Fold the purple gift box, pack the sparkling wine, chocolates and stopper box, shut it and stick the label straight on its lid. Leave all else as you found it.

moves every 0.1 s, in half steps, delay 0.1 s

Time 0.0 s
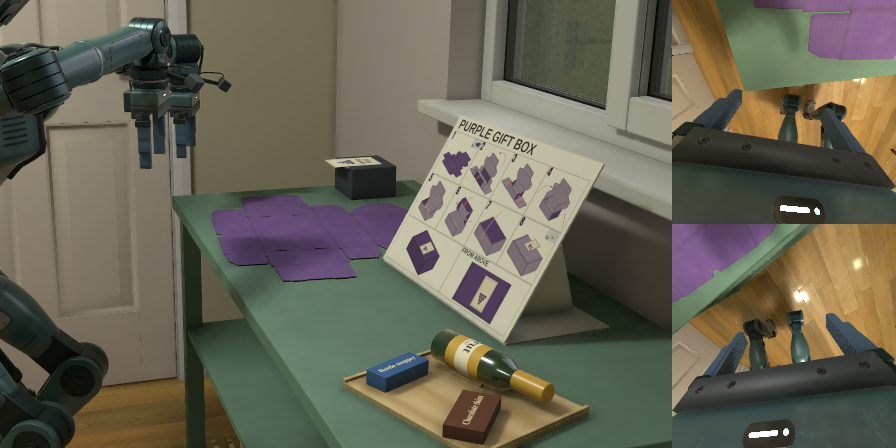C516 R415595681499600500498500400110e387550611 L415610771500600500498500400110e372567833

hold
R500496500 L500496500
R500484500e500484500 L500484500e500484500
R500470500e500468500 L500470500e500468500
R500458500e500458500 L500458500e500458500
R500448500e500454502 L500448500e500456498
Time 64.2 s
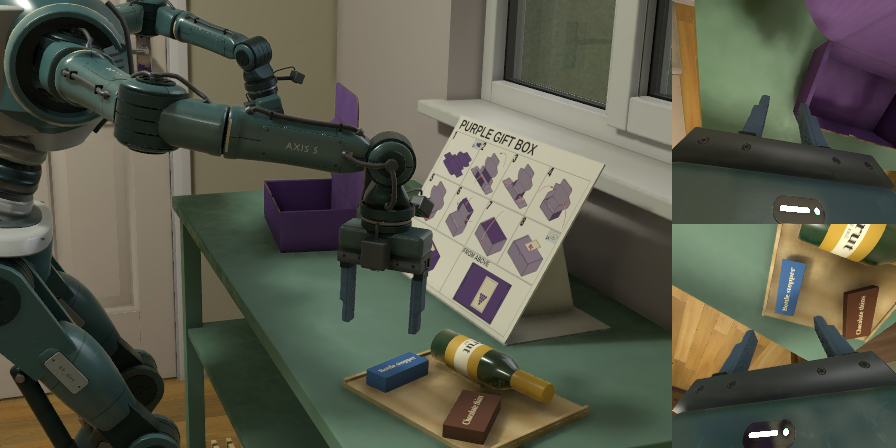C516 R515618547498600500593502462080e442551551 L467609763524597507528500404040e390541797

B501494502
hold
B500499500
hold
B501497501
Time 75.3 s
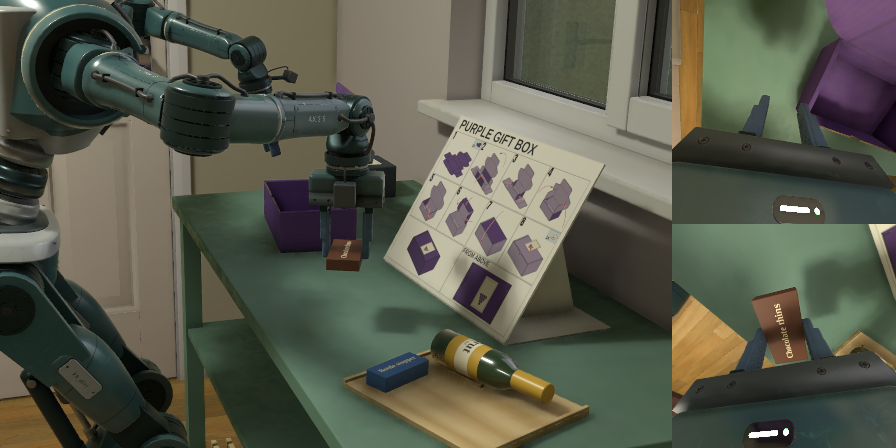C516 R500616616500600500599500489050e453552559 L462609769523597509535500406040e382541800

B499518501
B499512501
hold
hold
hold
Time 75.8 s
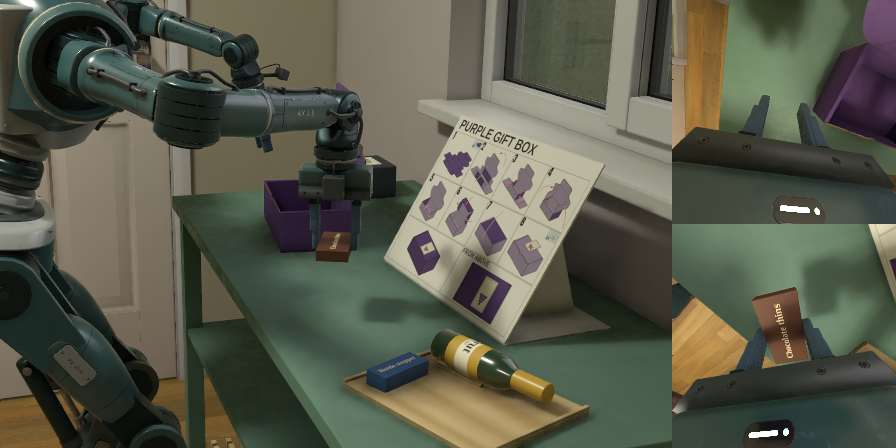C516 R497616623500600500599500489050e450552564 L458609776523597509535500406040e379541805

hold
hold
hold
hold
R491498522500498500500
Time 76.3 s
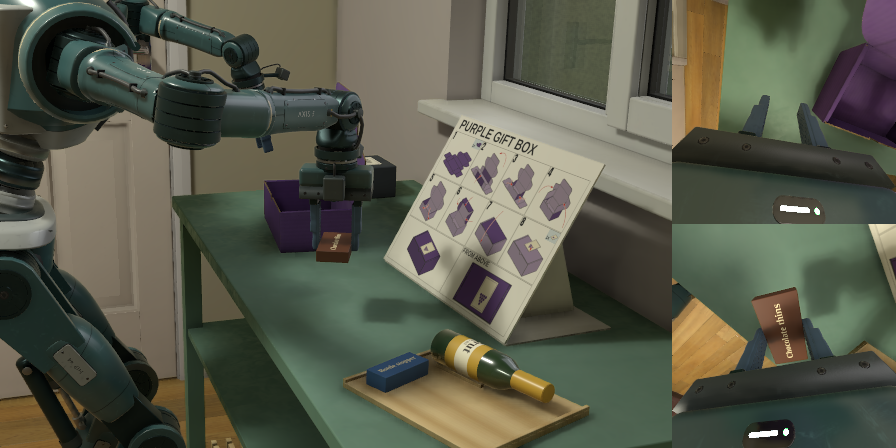C516 R498616622500600500599500489050e451552564 L458609776523597509535500406040e379541805

R480496546500496500500
R471494573500492500500
R465494592500490500500
R464494600500490500500
R465494603500490500500
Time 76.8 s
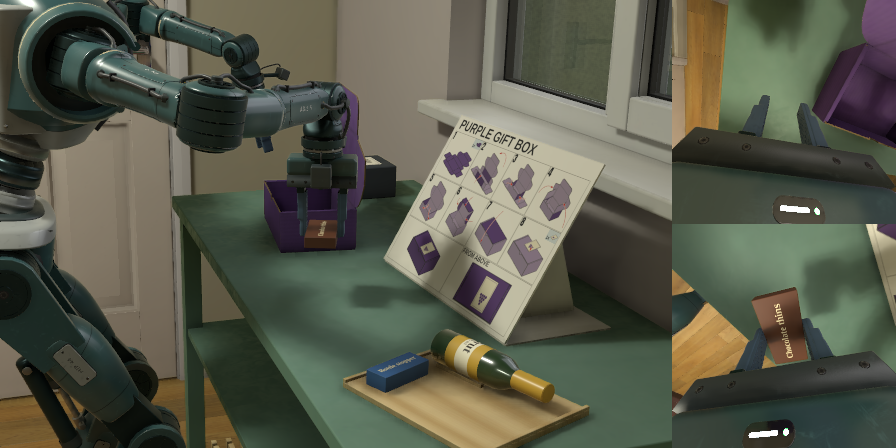C516 R490614642500600500600500496050e459555573 L458609776523597509535500406040e379541805

R470494602500490500500e552508572
R473496604502488501500
R477498605502490501500
R480500604500490500500
R485500607500490500500
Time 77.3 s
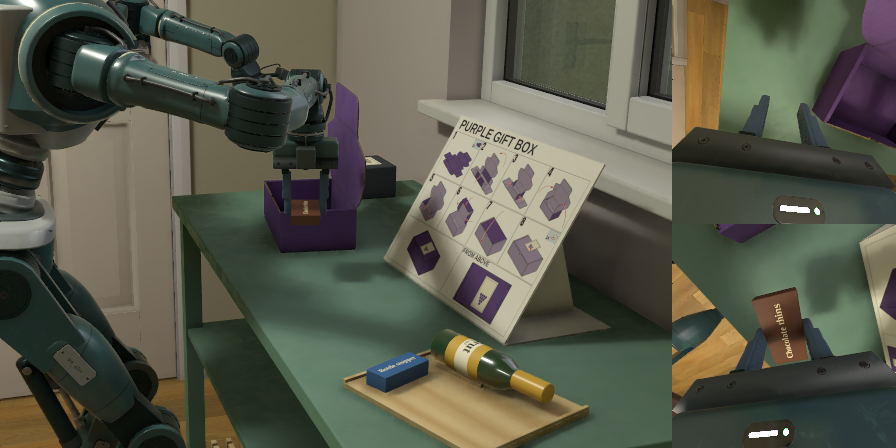C516 R482614670500600500600500506050e472559596 L458609776523597509535500406040e379541805

R487500607500490500500
R489500608501490498500
R493502608501490498500e513500601
R498502608502492501500e506496603
R499502604502492501500
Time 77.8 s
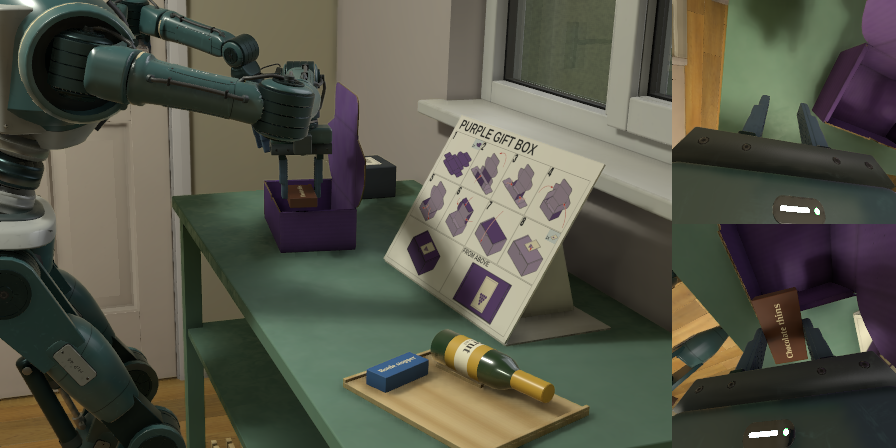C516 R480614699500600500599500515050e477560624 L458609776523597509535500406040e379541805

R499502584501494498500
R500500561501496498500
R501500533
hold
hold
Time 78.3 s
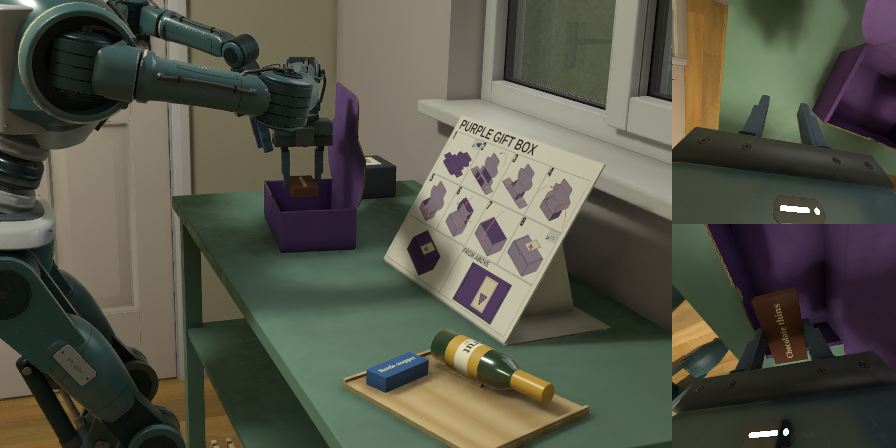C516 R480614714500600500598500518050e476560638 L458609776523597509535500406040e379541805

hold
hold
hold
R499520502500498500500
R498544504
R498566506500498500500
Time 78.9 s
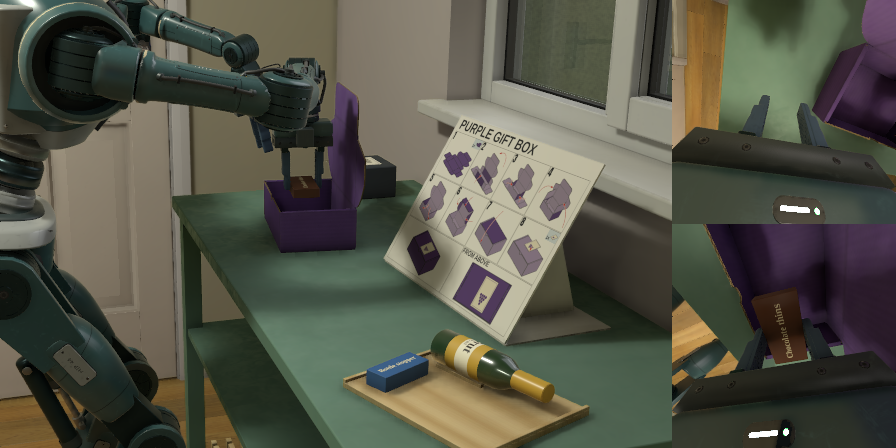C516 R480617714500600500598500519050e475562638 L458609776523597509535500406040e379541805

R498576506500498500500
R498574504500498500500
R499566502
R500550500e493516506
R500534500500500500508
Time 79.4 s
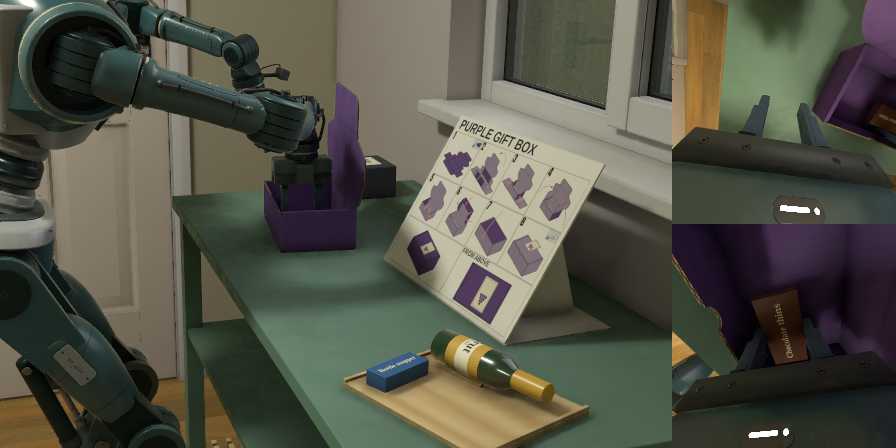C516 R479636715500600500598500520050e472571640 L458609776523597509535500406040e379541805

R500516500
hold
hold
hold
hold
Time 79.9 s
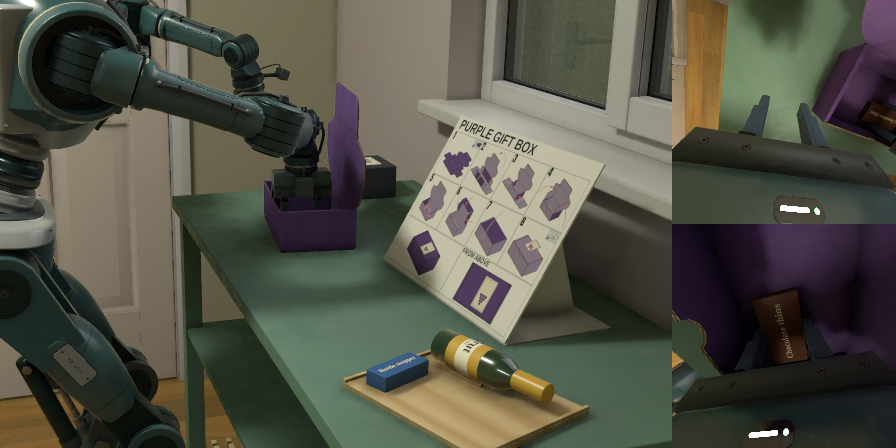C516 R479639715500600500598500520054e472571641 L458609776523597509535500406040e379541805

hold
hold
R499478502
R499450502
R500422500
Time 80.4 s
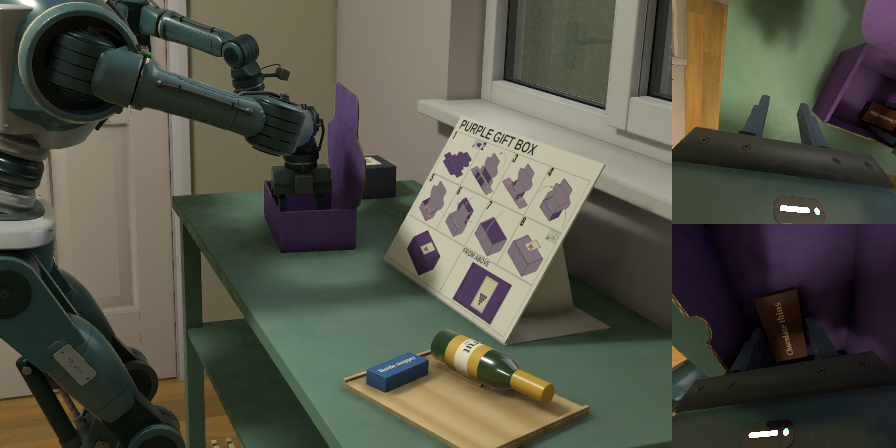C516 R479634715500600500598500520058e473569640 L458609776523597509535500406040e379541805

R502406496
R502408479500502500500
R501422457500506500503
R502458425499510502500e514478426
R505490402499514502500e508492404
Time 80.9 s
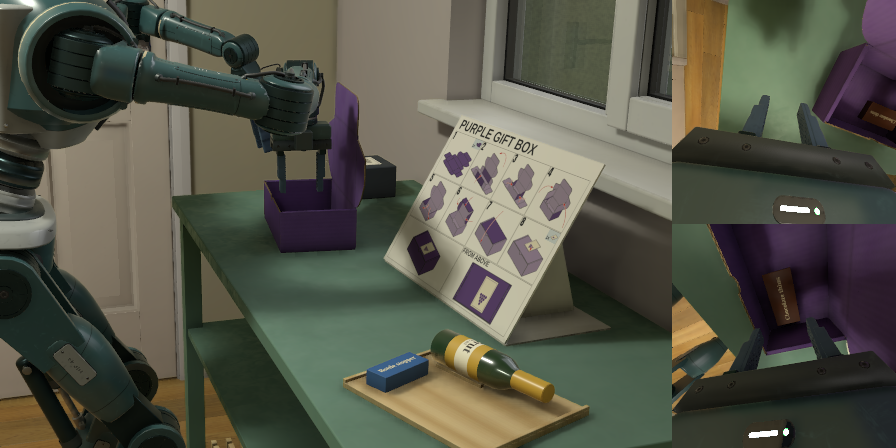C516 R479614706500600500599500516061e477560630 L458609776523597509535500406040e379541805

R507508392500516500500e500502393
R509510391500516500504e492502392
R516510391499516502500
R519508393499516502500
R523508395500516500500
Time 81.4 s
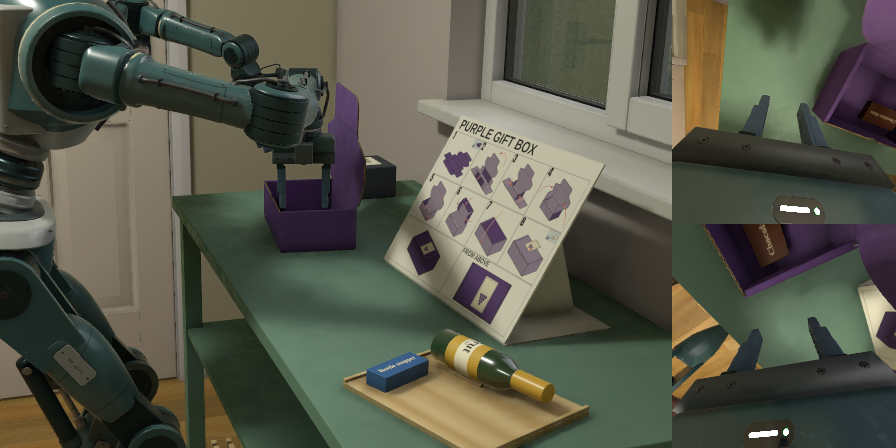C516 R483616676500600501600500501065e474560601 L458609776523597509535500406040e379541805

R528508394500518500505
R531506396497518501500
R536506396497518501500
R539506399500520500500
R542506401500520500505e460478440
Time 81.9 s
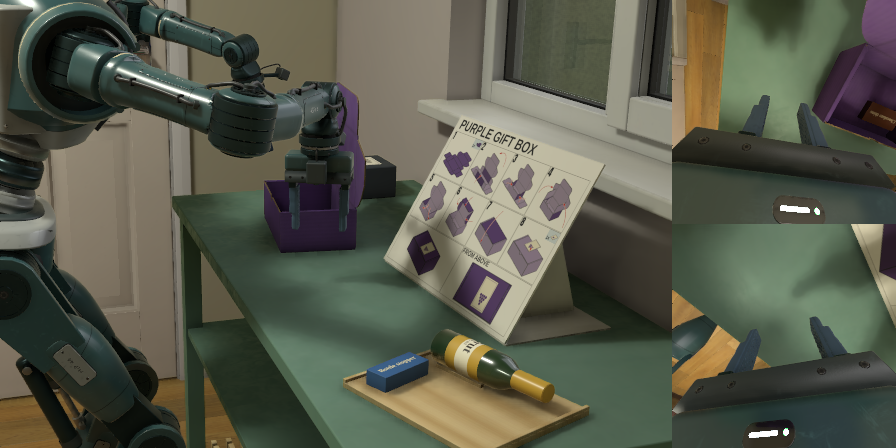C516 R492617648500600500599500484070e463558579 L458609776523597509535500406040e379541805

R544506401499520502500e462480447
R547504400500522500503
R546504402500522500500
R548504403498520499500
R546504402498520499500
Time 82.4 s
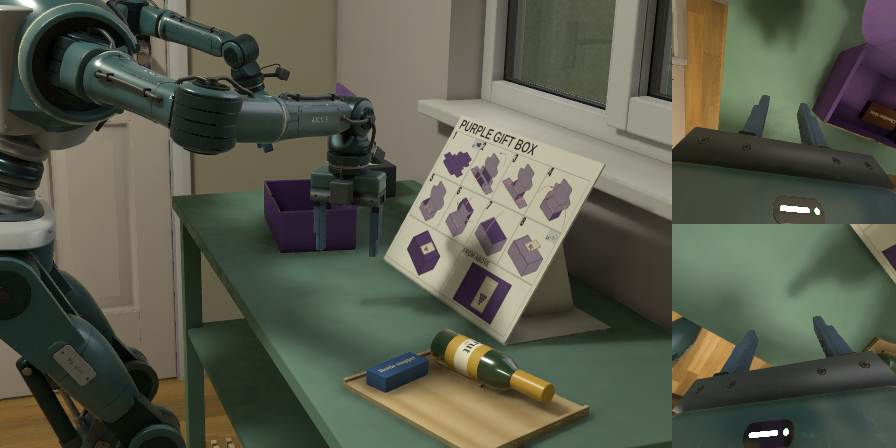C516 R505619621500600500594500465078e454554567 L458609776523597509535500406040e379541805

R544504401500520500500
R542504401500520500500
R539504399498522499503
R533504397498522499500
R529502395500520500500
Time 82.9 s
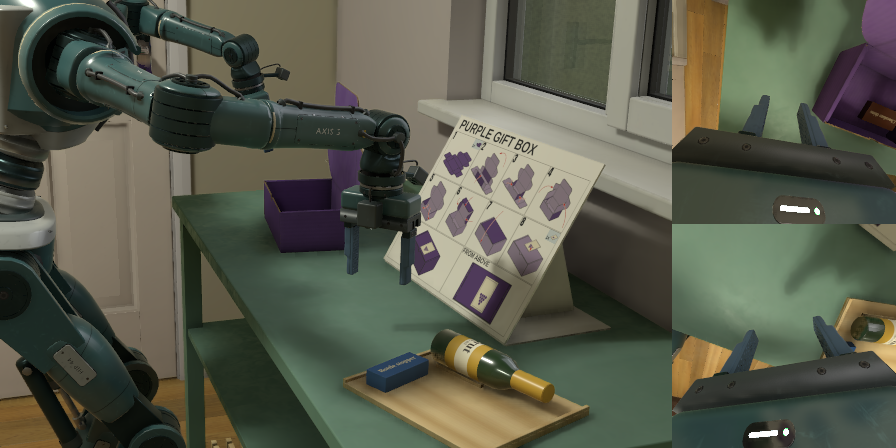C516 R516620594500600500585500447078e449553562 L458609776523597509535500406040e379541805

R526502394500518500500
R519502395498518499500
R513502393498518499500e492494494
R510502395500518500500e496492498
R506502415500514500500
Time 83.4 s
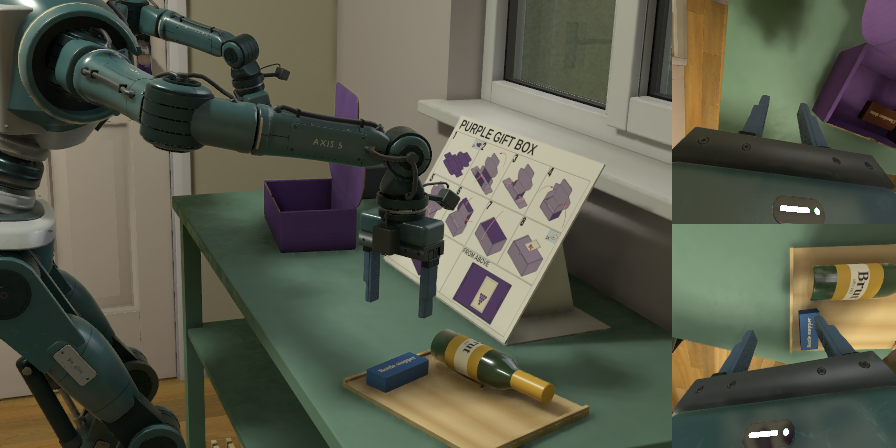C516 R521620565500600500575501433081e447552561 L458609776523597509535500406040e379541805

R504502439498510499500
R503502468
R500500489
hold
R500500500
R500504500500500500497
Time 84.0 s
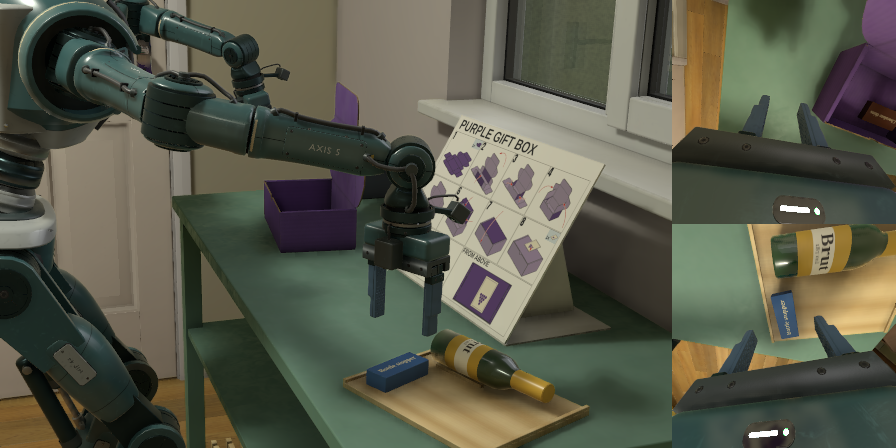C516 R521621557500600500572500430081e447552561 L458609776523597509535500406040e379541805

R499520497500502500500
R496538494500504500500
R495552491500504500497
R497558492
R498556495500502500497
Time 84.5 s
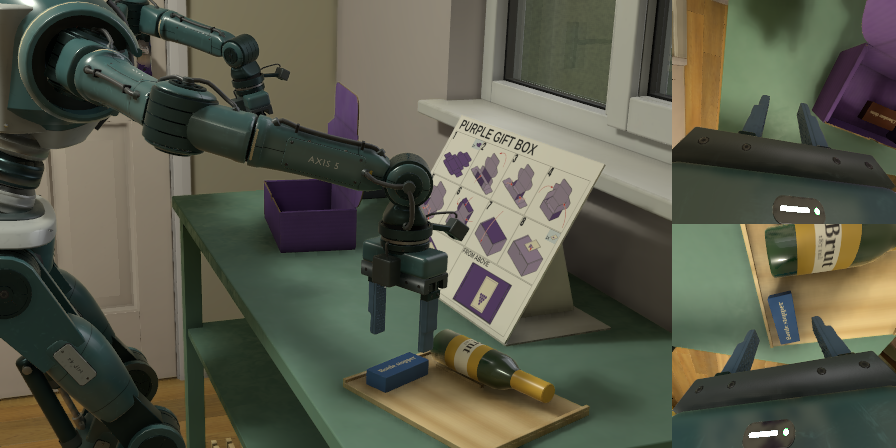C516 R520630555500600500570500428075e448555563 L458609776523597509535500406040e379541805

R501546498
R501526498500500500497
hold
R500500500501500498497
hold
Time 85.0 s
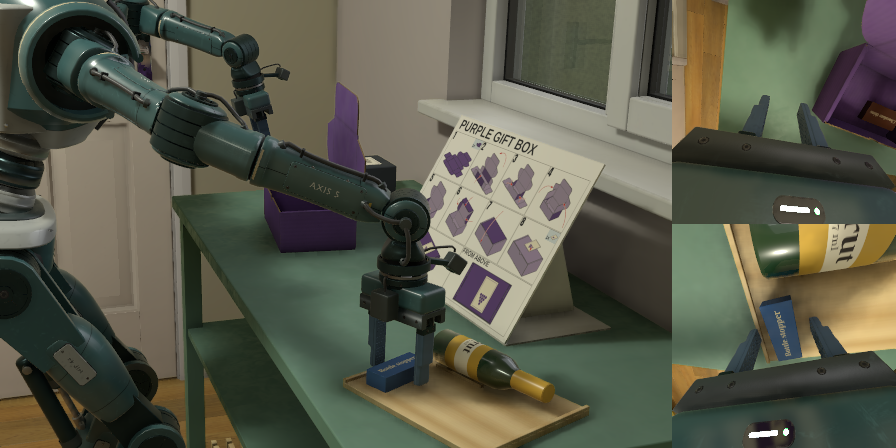C516 R520638555500600500570500428066e450558564 L458609776523597509535500406040e379541805

R500500500500500500497
hold
R500498500500500500497
hold
R500500500500500500497
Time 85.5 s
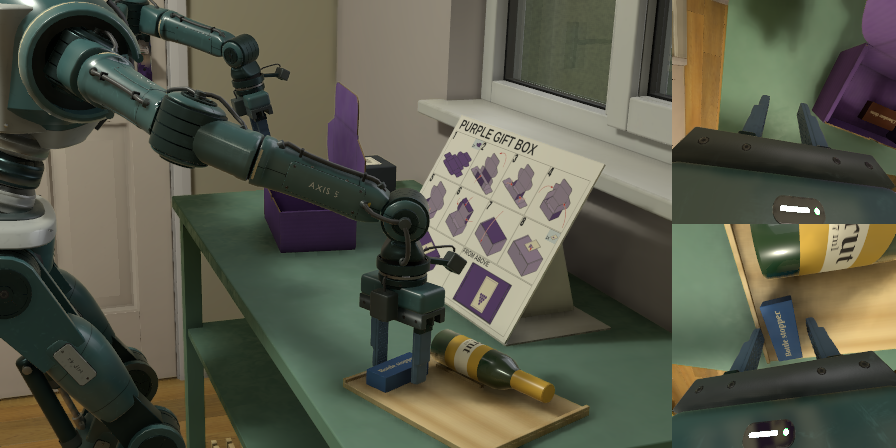C516 R520638555500600500569500428060e450558564 L458609776523597509535500406040e379541805

hold
R500500500500500500497
hold
R500500500500500500497
hold
